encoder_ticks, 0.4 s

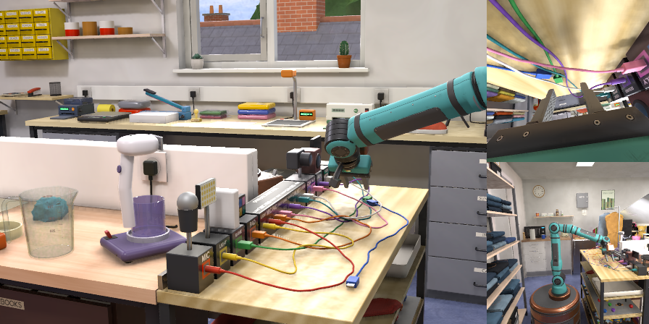R joints -8 -6 117 -48 68 98, 622 -75 60, 23 -67 -71, 95 32 0, 48. Base. Camera -344 1385 471, 68 -70 -19, -72 -69 -3
1954,1982,3378,1496,2819,3167,48,0,0,2048

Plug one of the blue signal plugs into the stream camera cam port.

1957,1985,3380,1492,2817,3172,48,0,0,2048
